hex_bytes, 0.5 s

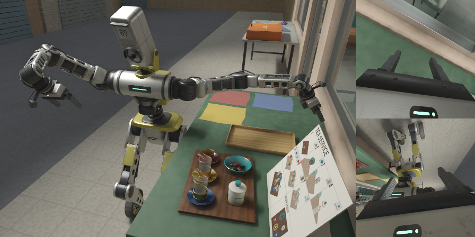R -468 490 1090, 33 81 49, -91 14 39, 110. L 693 611 1236, 57 82 -3, -4 0 -100, 75. Base. Camera 755, 0 45 89, 100 0 0

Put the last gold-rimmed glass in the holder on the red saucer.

800800800800800800000800800800800800800515702800800
